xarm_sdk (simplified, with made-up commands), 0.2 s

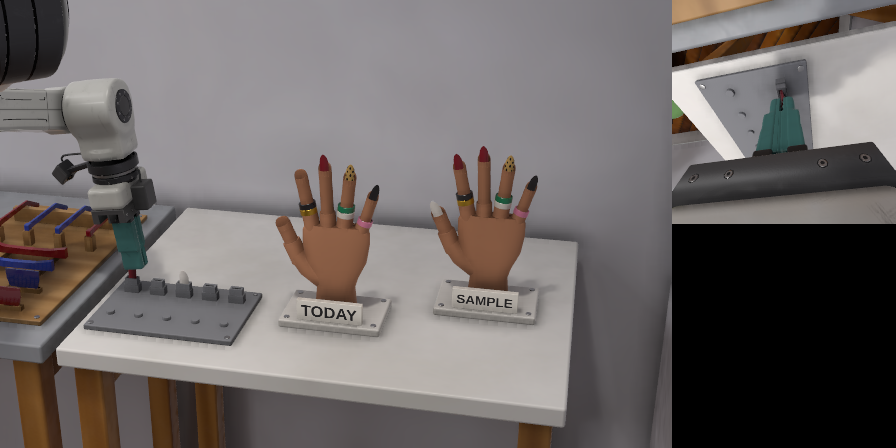R 879 187 51, 1 -14 -99, 100 7 0, 2. Base. Camera -385 -508 711, 88 27 -39, 30 -95 0
arm.set_servo_cartesian([878.8, 186.8, 50.8, -179.9, 8.2, 94.3])
arm.set_gripper_position(18)
base.move(0.0, 0.0, 0.0)

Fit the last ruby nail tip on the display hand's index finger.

arm.set_servo_cartesian([879.2, 177.4, 83.4, -179.9, 8.1, 94.3])
arm.set_gripper_position(0)
base.move(0.1, 0.0, 0.0)
